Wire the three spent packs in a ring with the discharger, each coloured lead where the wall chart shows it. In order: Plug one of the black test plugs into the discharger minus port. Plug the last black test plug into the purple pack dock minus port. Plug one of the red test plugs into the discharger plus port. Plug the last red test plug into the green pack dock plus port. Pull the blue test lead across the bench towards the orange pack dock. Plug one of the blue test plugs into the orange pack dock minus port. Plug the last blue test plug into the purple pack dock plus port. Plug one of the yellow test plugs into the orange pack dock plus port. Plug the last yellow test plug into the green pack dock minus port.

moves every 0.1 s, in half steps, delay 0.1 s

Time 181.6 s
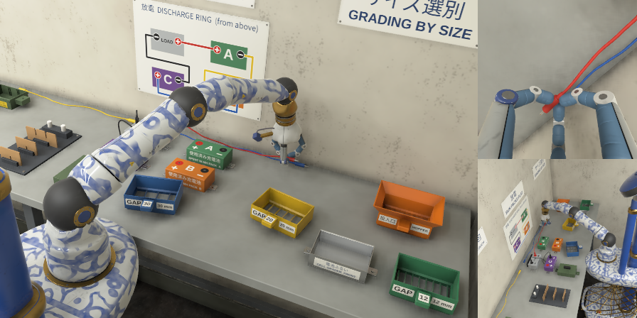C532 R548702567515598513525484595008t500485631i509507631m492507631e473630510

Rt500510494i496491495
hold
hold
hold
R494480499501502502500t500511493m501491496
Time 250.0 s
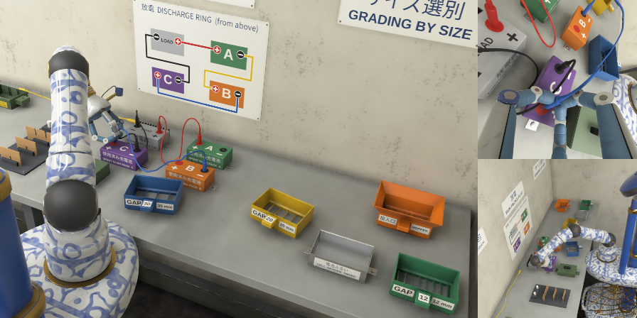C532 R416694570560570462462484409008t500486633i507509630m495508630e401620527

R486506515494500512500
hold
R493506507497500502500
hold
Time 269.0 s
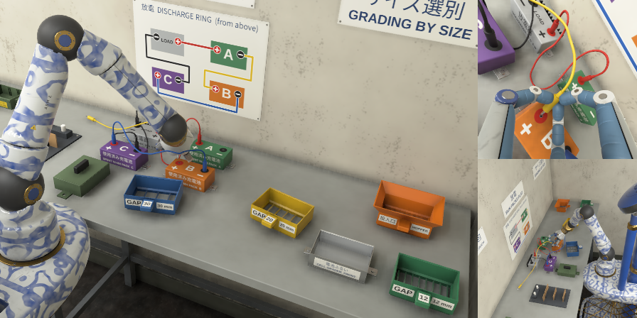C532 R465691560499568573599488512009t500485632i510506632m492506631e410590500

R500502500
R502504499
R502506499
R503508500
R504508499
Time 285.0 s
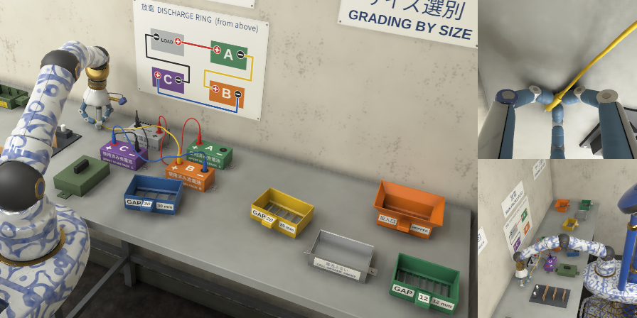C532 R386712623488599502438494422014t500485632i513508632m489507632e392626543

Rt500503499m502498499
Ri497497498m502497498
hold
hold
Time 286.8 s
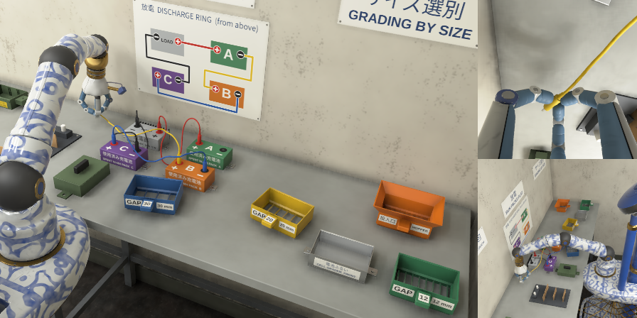C532 R386702623488599502438494421009t500485632i510507631m492506631e392623542

hold
hold
hold
R502478499501508502500
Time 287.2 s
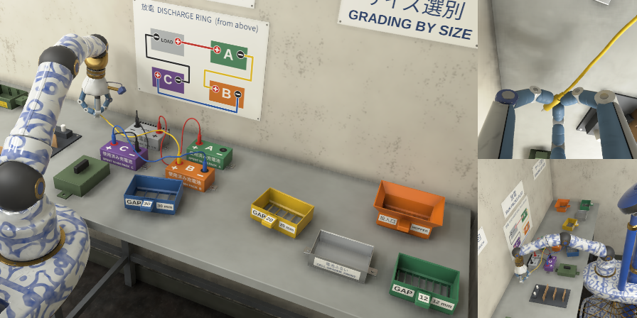C532 R386702623488599502438494421009t500485632i510507631m492506631e392623542

R506452498501518502500t500512492i494490493
R516428491502534503500
R522416490505546507500i494490494m502491496
R528416488506552508500t500513491i493490493m503490495
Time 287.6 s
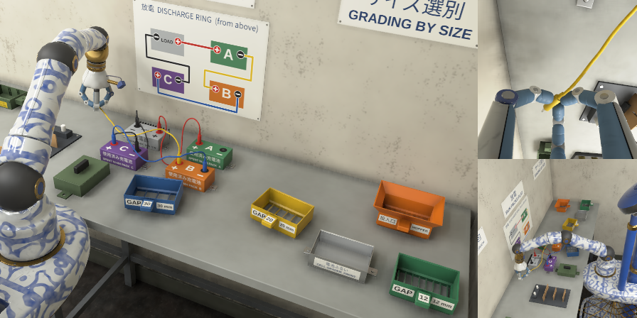C532 R388693622487599505428494431009t500485632i510507631m492506631e392618539

R531422488504552509500t500514491i492489492m504490494
R532428487502552510500t500515489i490488490m506489492
R535438483502552510500i490487489
R541446481504552512500t500514490m506488492
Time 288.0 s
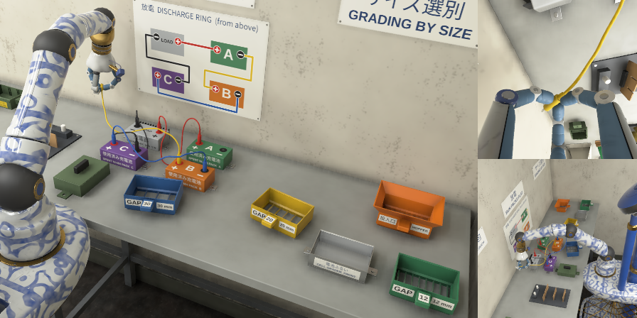C532 R394676620484598514407490464009t500485632i510507631m492506631e394608531

R546454478503550515500t500514492i486491488m514491487
R550462475501550516500
R555470471501552516500
R561478469501552516500
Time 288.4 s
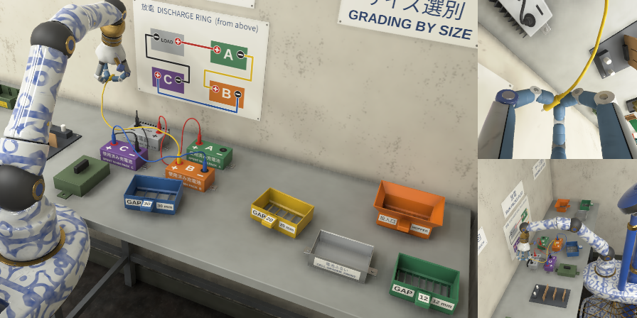C532 R404665616482596522402481502008t500486632i509508630m495507631e397601522

R566486466500550517500e510478466
R569492462501548519500e512480468
R570496461500548522500t500512493i489490491m509490490
R573496461500550522500t500510495i492492494m506492493
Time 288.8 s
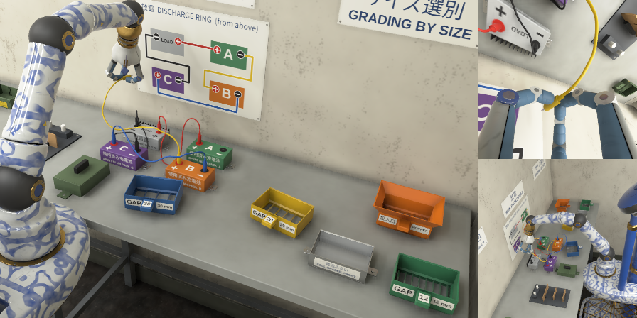C532 R418662609479593530413468538008t500486632i509508630m495507630e400595514

R573498461500550522500
R570498461499548523500t500511494i491492493m507492492
R570498461497546524500t500510494i492492494m506492493
R573498461498546526500
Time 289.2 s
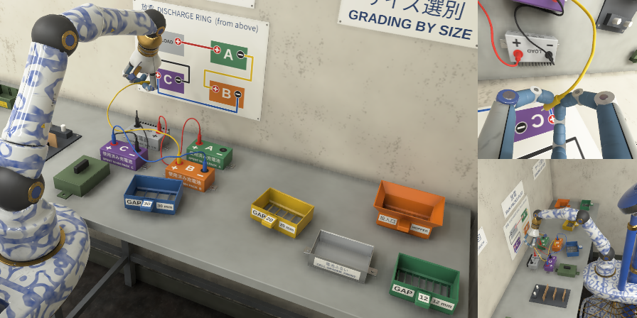C532 R431661602477590538435457563008t500485632i509508630m495507631e405593509

R571498462501546526500
R571496462499546527500i492492493
R569498462498544528500t500511493i491491493m507491492
R571498462498544528500
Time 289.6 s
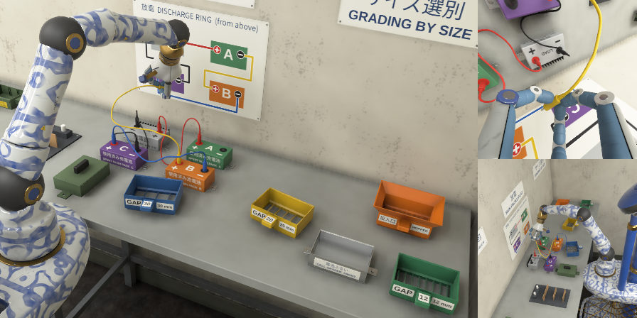C532 R449660593474585546476448582008t500485632i509508630m495507631e410593505

R571500462499544530500t500512492i490490491m508491490
R570502464497542531500t500513491i488490490m510490489
R569506466497542531500t500514491i488489489m511489488
R570512471497542534500
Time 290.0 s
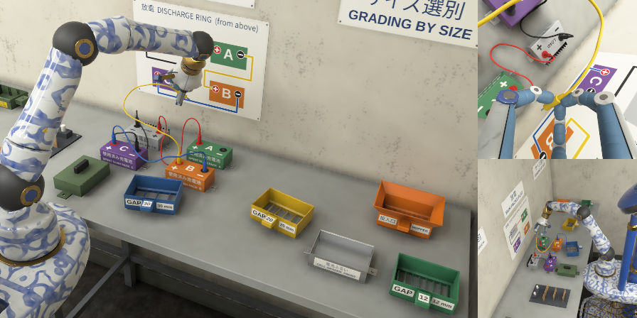C532 R465660586472580554516449584008t500486632i508508630m495507631e417595504

R569516474497542534500e543528509
R568526479497540534500
R563536485498538536500
R562552491496538537500
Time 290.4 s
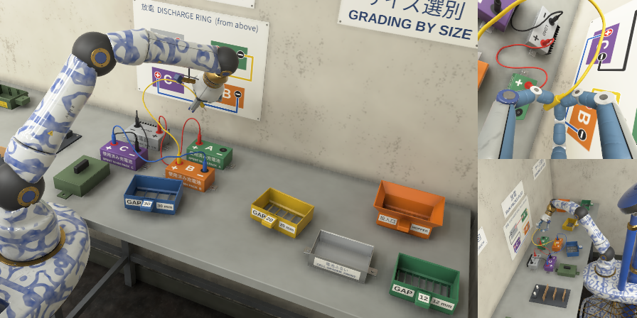C532 R480664580470574560553460575008t500486632i508508630m495507631e427601506

R558568496497536534500
R545586498498530528500
R532596497499520520500
R516576499499510508500
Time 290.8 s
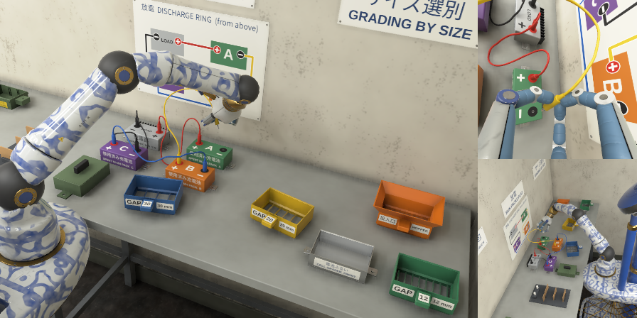C532 R492678579468568566578480559008t500486632i508508630m495507631e439612508

R506550501t500512492i489490491m509490490
R500528500t500513491i488490490m510490489
R500518500t500510494i492492494m506492493
R500508500
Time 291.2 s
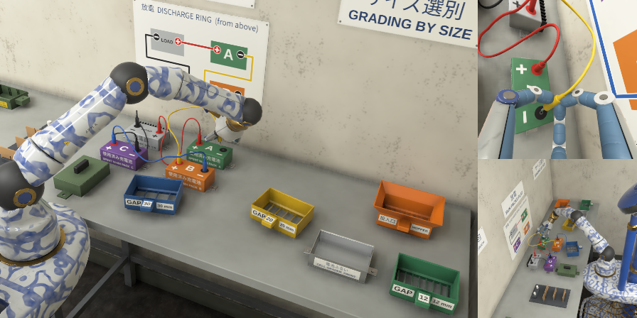C532 R494691579469568567582483555008t500486632i508508630m495507631e443618509

hold
hold
hold
hold
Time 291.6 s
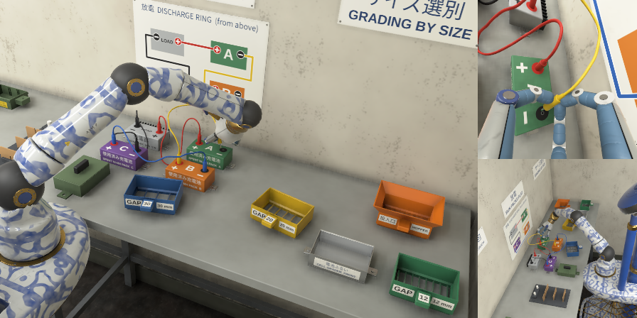C532 R494692579469568567581483555008t500485632i508508631m495507631e443618509

hold
R499498498501500502500
hold
R502500499
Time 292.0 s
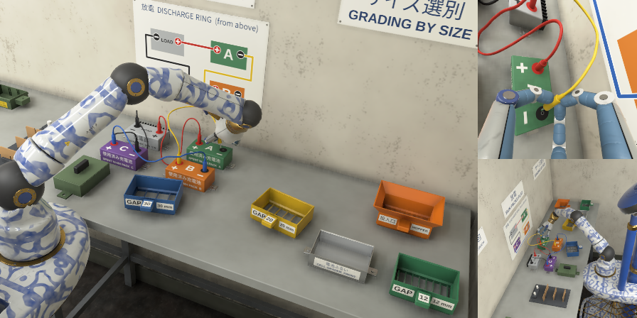C532 R494692579468567567582483555008t500485632i508508631m495507631e443618509

R503502500
R506504501
R506504501
R504504499
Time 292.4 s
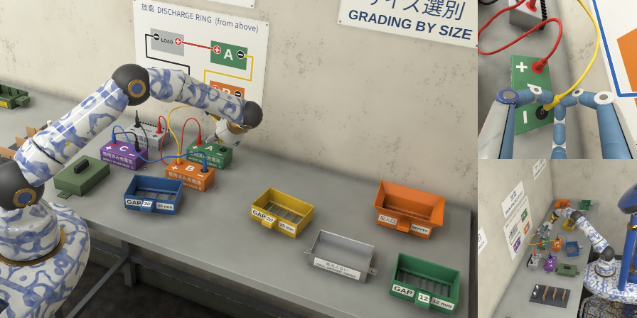C532 R494692579468567567582483555008t500485632i508508631m495507631e444619509

R504504499
R503504500
R501504502
R501504502
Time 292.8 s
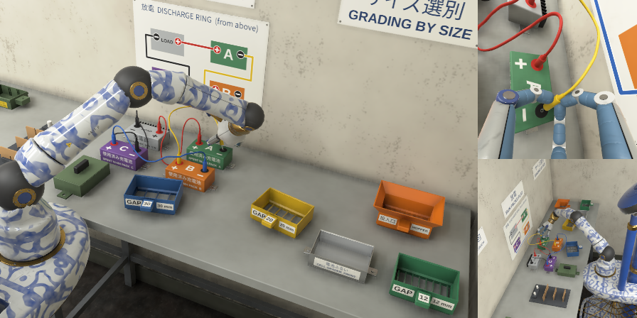C532 R495693579468567567582483555008t500485632i508508631m495507631e445620509

hold
R501504502
R501504502
R500504500
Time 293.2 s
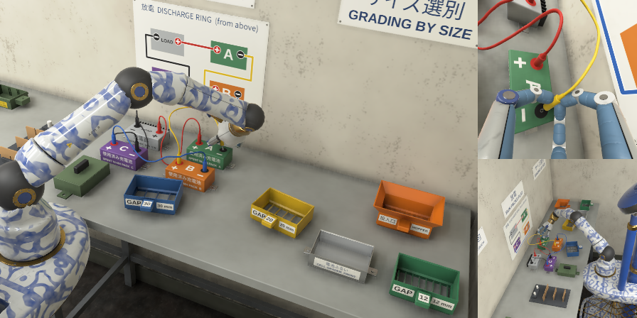C532 R496694580468567567582483555008t500485632i508508631m495507631e445621510

R500504500
R501504502
R500498500t500511493i492491492m507492492
hold
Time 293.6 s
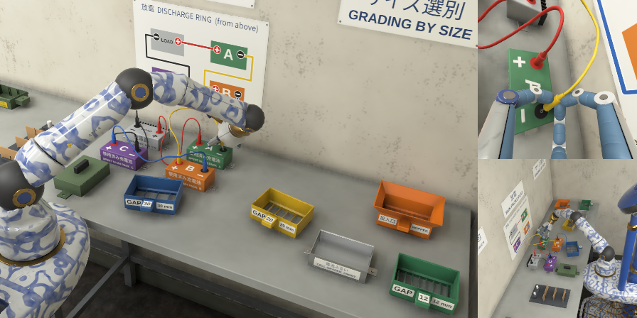C532 R496695580468567567582483555008t500485632i509509631m495507631e446622510

hold
R500500500
hold
hold
R500502500t500510493i493491493m506492493
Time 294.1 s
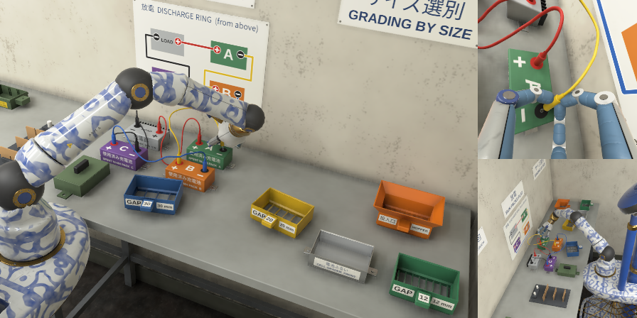C532 R496694580468567567582483555008t500486632i509508630m495507631e445621510

R500504497
R502504496
R504502492t500511493i491491492
R506500488498502497500t500512492i490490491m508491491
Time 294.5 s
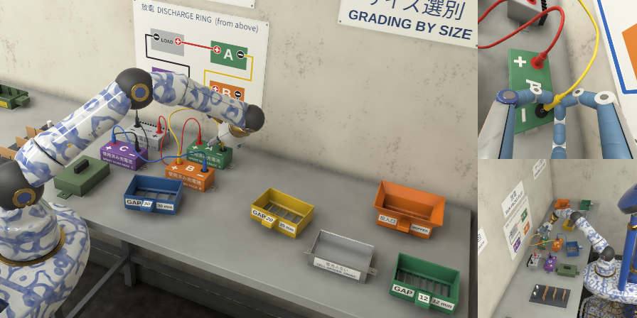C532 R496694579468567567581483555008t500486632i509509630m495508631e446621510

R509500484497502495500t500513491i488489490m509490489
R509500484495502493500t500514491i488488490m510489489
R510500483495502493500t500514490m509489489
R510502486495502493500i488489491
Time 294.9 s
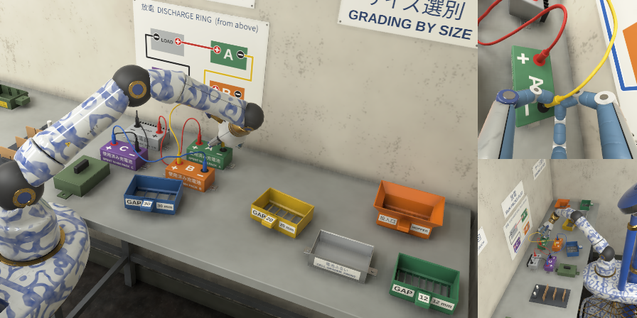C532 R497694577471569566581481555008t500485633i508508629m496508631e444619509

R508502490497502495500
hold
R504500495498500497500
hold
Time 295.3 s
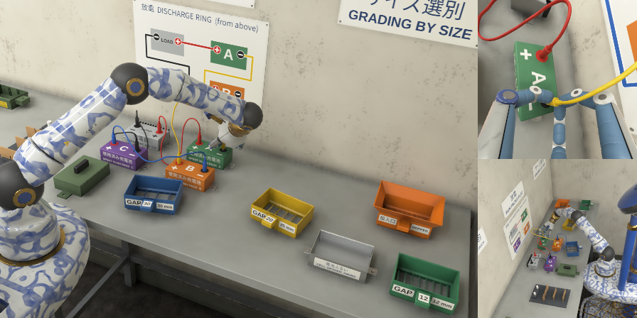C532 R498694576474571565582480554007t500485633i507507630m495507630e443618509

hold
hold
hold
R503500498t500521482i484487484m515486482
